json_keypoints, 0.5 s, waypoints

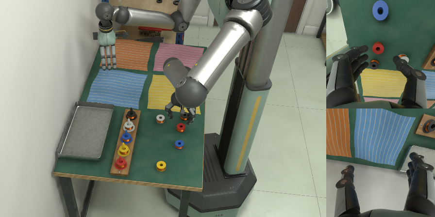R 543 -134 198, 0 0 -100, 0 100 0, 126, tips 0 -75 145, 23 74 147, 0 74 147, -23 74 147. L 260 172 80, 0 0 -100, 96 -27 0, 59, tips 0 39 145, 23 -37 147, 0 -37 147, -23 -37 147. Base. Camera 574 1286 1294, -15 -69 -71, -99 17 4
{"right": {"points": [542.8, -133.7, 317.7, 542.6, -206.9, 197.8, 542.6, -60.8, 197.6], "thumb": [0.0, -75.3, 145.1], "index": [23.0, 73.6, 146.7], "middle": [0.0, 73.6, 146.7], "ring": [-23.0, 73.6, 146.7]}, "left": {"points": [260.6, 172.4, 199.7, 298.2, 161.8, 79.6, 222.2, 182.8, 79.8], "thumb": [0.0, 39.1, 144.7], "index": [23.0, -36.9, 146.7], "middle": [0.0, -37.4, 146.6], "ring": [-23.0, -37.1, 146.7]}, "base": [0.0, 0.0, 0.000]}

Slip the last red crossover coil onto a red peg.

{"right": {"points": [542.9, -133.9, 317.5, 542.8, -207.1, 197.6, 542.8, -61.0, 197.5]}, "left": {"points": [251.2, 176.1, 140.8, 288.4, 165.5, 20.7, 213.0, 186.3, 21.0], "thumb": [0.0, 39.4, 144.7], "index": [23.0, -36.9, 146.4], "middle": [0.0, -37.4, 146.5], "ring": [-23.0, -37.4, 146.7]}, "base": [-0.2, 0.0, 0.000]}
